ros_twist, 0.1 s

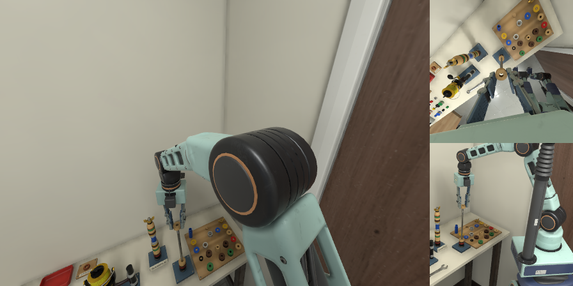R 368 391 299, 0 0 -100, 32 -95 0, 29. Base. Camera 11 156 800, 90 21 -38, 22 -97 0

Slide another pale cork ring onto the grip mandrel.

twist: {linear: {x: 0.000, y: 0.000, z: 0.000}, angular: {x: 0.00, y: 0.00, z: 0.00}}
gripper: {position: 0.026}
cmd_vel: {linear: {x: 0.000, y: 0.000}, angular: {z: 0.00}}
